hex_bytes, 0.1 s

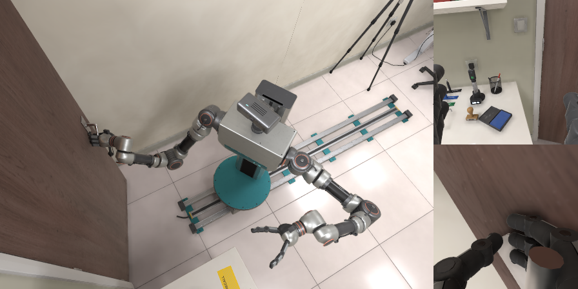R -618 1529 800, -86 36 37, -51 -48 -72, 5, tips 0 -12 145, 23 11 146, 0 11 146, -23 11 147. L 239 1289 188, -90 7 -43, -42 16 90, 126, tips 0 76 145, 23 -74 147, 0 -74 147, -23 -74 147. Base. Camera 2466, 3 89 45, 100 -4 0

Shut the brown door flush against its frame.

8008B38F47AB8407D6ECE80080080080081380B800800800800800800800800800800800800000800800800800800800800800800800800800800800800
